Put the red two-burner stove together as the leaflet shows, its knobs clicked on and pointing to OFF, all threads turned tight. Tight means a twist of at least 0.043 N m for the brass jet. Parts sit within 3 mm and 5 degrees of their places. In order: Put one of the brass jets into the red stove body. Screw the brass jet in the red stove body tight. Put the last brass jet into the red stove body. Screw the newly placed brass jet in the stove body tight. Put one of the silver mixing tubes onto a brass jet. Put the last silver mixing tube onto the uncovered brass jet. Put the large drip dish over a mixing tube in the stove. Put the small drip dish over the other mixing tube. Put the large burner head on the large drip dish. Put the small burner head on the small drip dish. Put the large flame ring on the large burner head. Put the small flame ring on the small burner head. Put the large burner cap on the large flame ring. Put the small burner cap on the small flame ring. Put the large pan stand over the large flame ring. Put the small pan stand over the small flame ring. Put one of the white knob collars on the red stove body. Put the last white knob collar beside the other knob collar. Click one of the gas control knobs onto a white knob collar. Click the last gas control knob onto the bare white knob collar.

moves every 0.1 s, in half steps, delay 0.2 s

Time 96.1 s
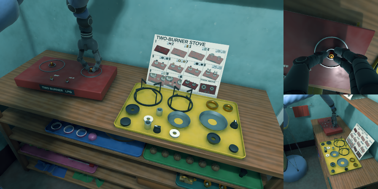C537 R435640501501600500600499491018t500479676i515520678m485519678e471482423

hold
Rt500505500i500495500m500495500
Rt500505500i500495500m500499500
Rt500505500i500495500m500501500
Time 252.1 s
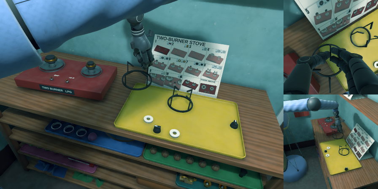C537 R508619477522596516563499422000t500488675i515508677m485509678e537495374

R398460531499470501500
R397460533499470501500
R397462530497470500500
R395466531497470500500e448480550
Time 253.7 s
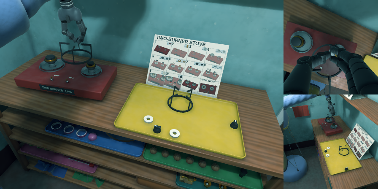C537 R417600506504597523600495504000t500488675i515508678m485509678e488482415

R394504533500468500500
R395506531501468499500
R402506530499472499500
R411506527499474499500
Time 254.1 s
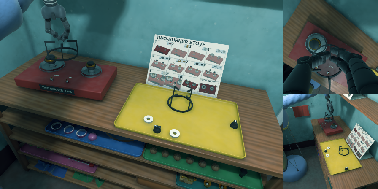C537 R394601514499598522596495527000t500488675i515508678m485509678e470483424

R421506523500478500500
R435508520501482499500
R449514514501486499500
R465522507500490500500
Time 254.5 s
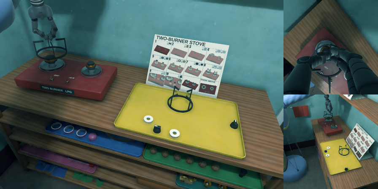C537 R375603520496598520589494546000t500488675i515508678m485509678e453486429

R482532504500494500500
R494538500
R500534497
R500524497
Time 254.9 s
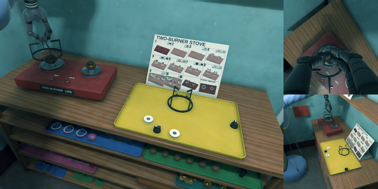C537 R366609523495598520585494553000t500488675i515508678m485509678e445490432

R499514499
R499506499
hold
R500498497
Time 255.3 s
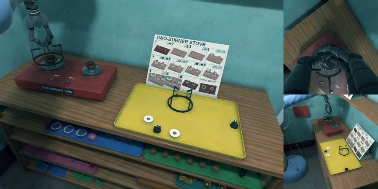C537 R367616523494598520585494553000t500488675i515508678m485509678e445494433

R500496497500500497500
hold
hold
hold
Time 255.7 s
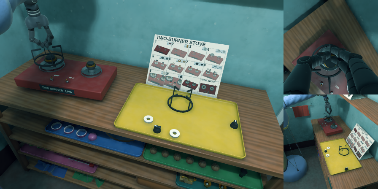C537 R367616523495598521585493553000t500488675i515508678m485509678e445494433

R499496499
hold
R501496499
hold
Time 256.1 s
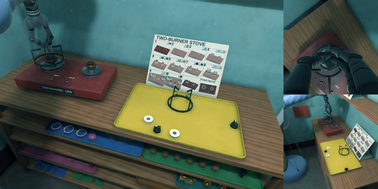C537 R367616523495598521585493553000t500488675i515508678m485509678e444494433

R499496499
hold
R499498499
R501508499499502499500
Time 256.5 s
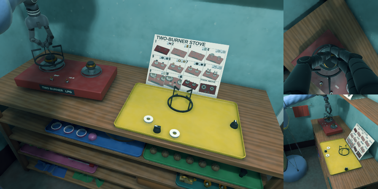C537 R367616523495598521585493553000t500488675i515508678m485509678e444494433

R504518501500504497500m500480489
R504524501503506497500
R504522501503506497500
R501518499
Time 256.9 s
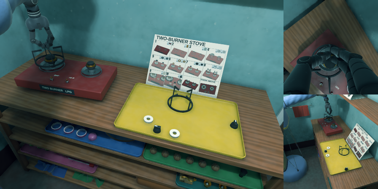C537 R368619524496598521585492552000t500488675i515508678m485509678e444495434

R499514499
R499512499
R499512499
R499512499
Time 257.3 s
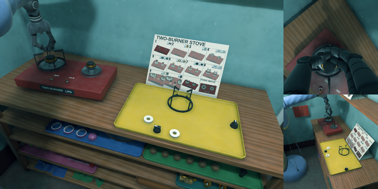C537 R368624524498597522587491549000t500488675i515508678m485509678e443499434

R500510497
R500504497
hold
hold
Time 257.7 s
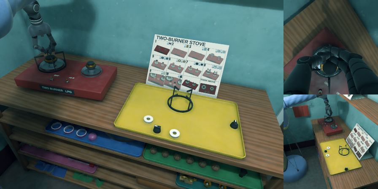C537 R368627524498597522587491549000t500488675i515508678m485509678e443501435

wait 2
Rt500510496i500492497m500490496
Rt500501500i500499500m500499500
Rt500499500i500501500m500501500
Rt500498500i500503500m500503500
Rt500497499i500504499m500503499
R499498499t500492500i500510500m500510500
R499490499t500491500m500509500
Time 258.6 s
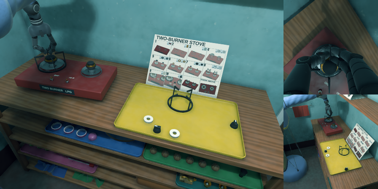C537 R368627524498598522587491549003t500486676i515511678m485511678e443501435

R499480499t500495501
R501466496
R508458494500502500500
R530464487501508501500
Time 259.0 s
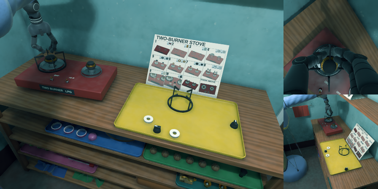C537 R368625524498598522587491549020t500478676i515520678m485520678e443500435

R555476479501512501500
R588484469499520501500
R610486460499526501500
R622490457500528503500
